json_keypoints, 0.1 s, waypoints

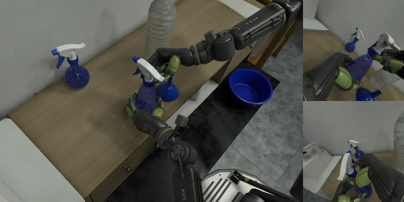R 540 113 175, -2 87 -49, 100 2 1, 15, tips 15 27 124, 16 70 125, 6 45 62, -10 42 56, -22 41 51. L 538 119 80, 61 -75 -26, -78 -63 0, 60, tips 15 -11 124, 20 -86 126, 5 -88 126, -12 -88 122, -27 -85 109. Camera 270 489 762, 31 -46 -83, -74 -67 9
{"right": {"points": [542.1, 9.0, 234.4, 522.7, 112.9, 175.1, 557.7, 113.8, 175.4], "thumb": [15.0, 27.0, 124.2], "index": [15.6, 69.5, 125.3], "middle": [6.4, 44.6, 62.5], "ring": [-10.3, 41.9, 56.3], "little": [-21.8, 41.5, 51.2]}, "left": {"points": [465.3, 209.4, 112.0, 506.9, 94.2, 80.1, 569.2, 144.5, 80.4], "thumb": [15.3, -11.5, 124.3], "index": [20.4, -85.5, 125.8], "middle": [5.1, -87.7, 125.6], "ring": [-12.2, -88.4, 121.5], "little": [-27.3, -84.8, 109.4]}}

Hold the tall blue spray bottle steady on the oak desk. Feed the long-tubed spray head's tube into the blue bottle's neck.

{"right": {"points": [542.1, 8.9, 232.4, 530.0, 113.0, 173.2, 550.5, 113.5, 173.3], "thumb": [16.8, 46.3, 117.9], "index": [18.1, 49.4, 119.7], "middle": [6.4, 44.6, 62.4], "ring": [-9.6, 41.4, 56.8], "little": [-20.8, 39.9, 52.9]}, "left": {"points": [465.3, 209.7, 110.3, 512.2, 98.9, 78.5, 563.7, 140.4, 78.4], "thumb": [15.9, -30.5, 122.5], "index": [20.2, -75.4, 124.8], "middle": [5.4, -80.8, 125.2], "ring": [-11.7, -85.1, 121.5]}}
